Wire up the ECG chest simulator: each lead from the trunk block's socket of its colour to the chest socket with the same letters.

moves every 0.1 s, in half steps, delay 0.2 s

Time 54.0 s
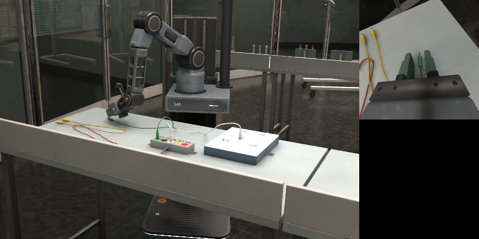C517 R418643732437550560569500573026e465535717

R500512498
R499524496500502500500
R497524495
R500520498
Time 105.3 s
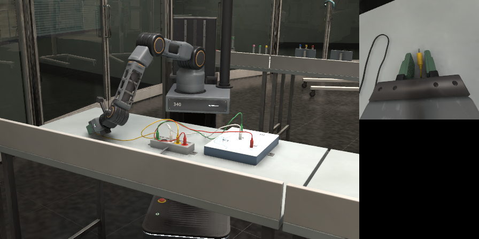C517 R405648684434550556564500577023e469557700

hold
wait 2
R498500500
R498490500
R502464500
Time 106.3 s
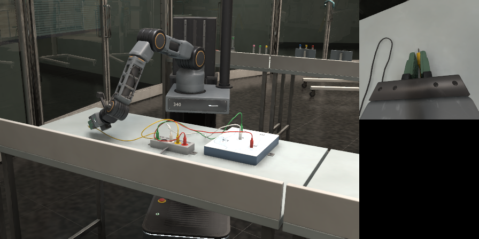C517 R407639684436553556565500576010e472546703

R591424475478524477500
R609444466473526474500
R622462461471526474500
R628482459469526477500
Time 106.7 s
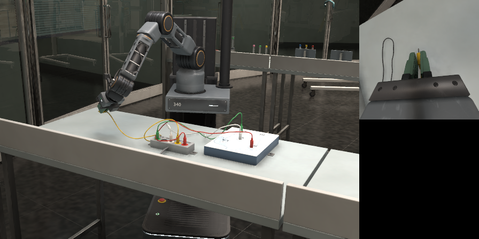C517 R423621679452569554575501566010e482529708

R630496459467526477500
R629504457466526480500
R631504457466526480500
R631504455465526482500
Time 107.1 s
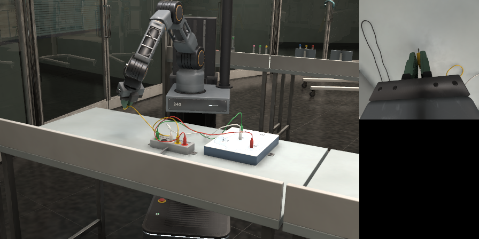C517 R451617670474587543587501550010e492521712

R631504455463526485500
R631504455463526485500
R628502453464526486500
R628502453462526489500
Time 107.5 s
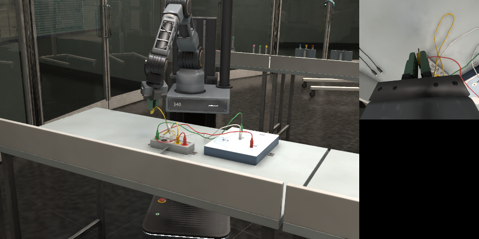C517 R480618660492597521595501532010e502516716

R627502454461526491500
R627500454461524493500
R624500452459524494500
R620500453460526496500
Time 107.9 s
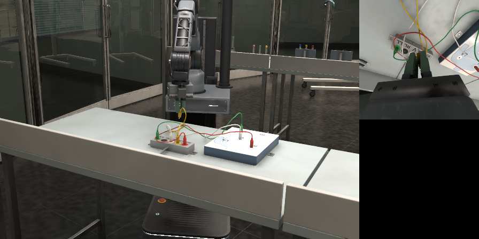C517 R508618650500600493599501513010e512513719

R612498455461526500500
R594502464465522501500
R575506471469520500500
R552518479475516500500
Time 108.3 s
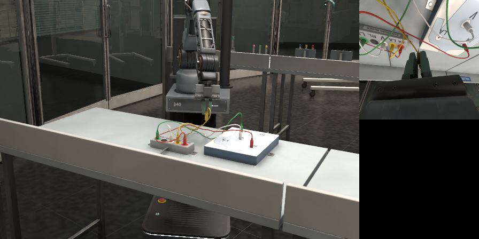C517 R533618641497594465600501494010e522513720

R535534485482510501500
R520550491490506501500
R509558496
R501546498
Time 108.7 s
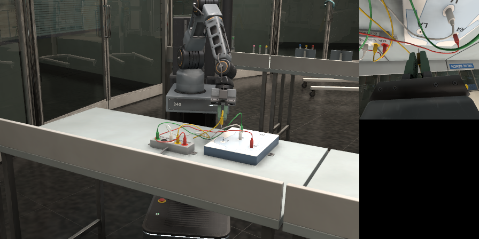C517 R543623637492587451599500484010e528518715

R500526500
R498512500
hold
hold
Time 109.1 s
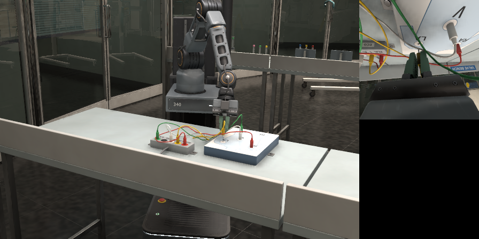C517 R544632637492587451599500483010e530521711

R500500500
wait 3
R500502500
R501506498
R503510495
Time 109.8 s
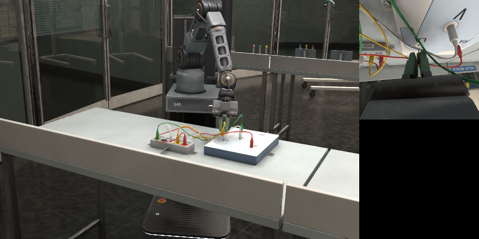C517 R544632637492587451599500483010e530522711

R501512498
R500512500
R500510500
R500508500
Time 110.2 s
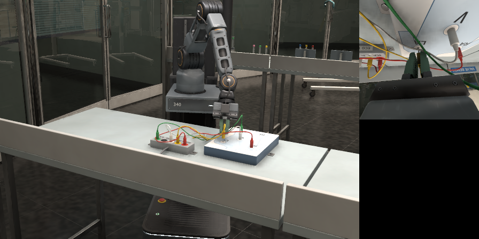C517 R544635636492587451599500483010e531523709

hold
hold
R500512500
R498520500
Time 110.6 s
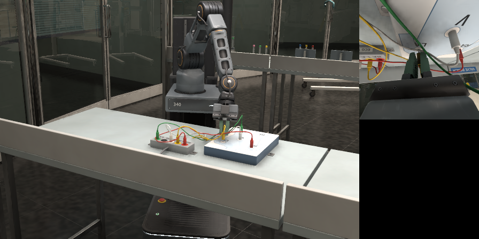C517 R544636636491587451599500483010e531524709

R498526500500498500500
R498526500
R500530500
R500532502
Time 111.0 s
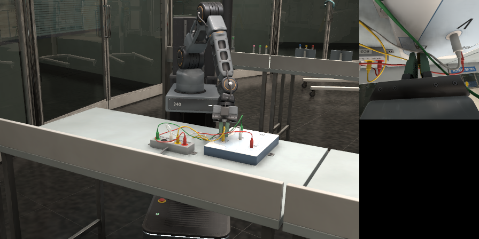C517 R544637636492586449599500484010e531525708

hold
R500524502
R500524502506500499500
hold
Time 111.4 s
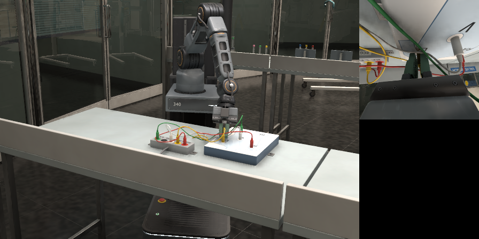C517 R544638636491585449599500484010e532526707

R500522502
R500514502
R500506502
R500500502
R500496502
hold
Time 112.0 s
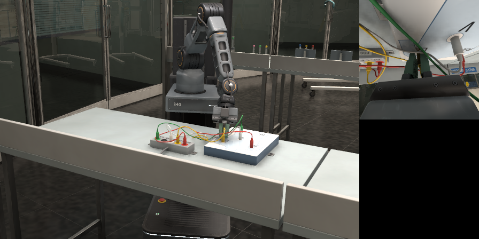C517 R544638636491586450599500483010e531525707

hold
R500500500
hold
hold
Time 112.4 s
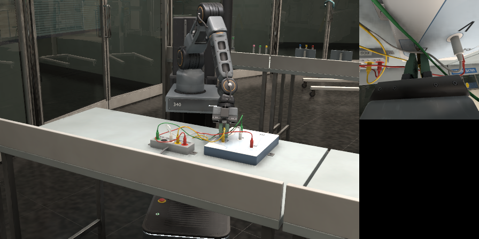C517 R544638636492587451599500484010e531525707

hold
R500500502500500500510
R500500502500500500509
hold
hold
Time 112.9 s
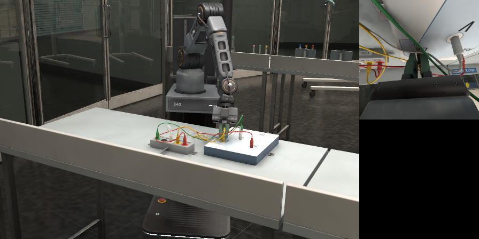C517 R544638636492587451599500484015e531525707

hold
R501492504
R501484510
R501466522500502500500
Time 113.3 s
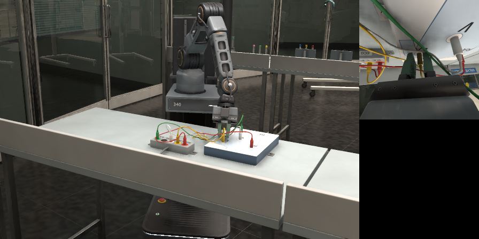C517 R544638637492587451599500484019e531525708

R501446535502504500500
R490438533508512498500
R474440527514522497500
R457446517519532493500
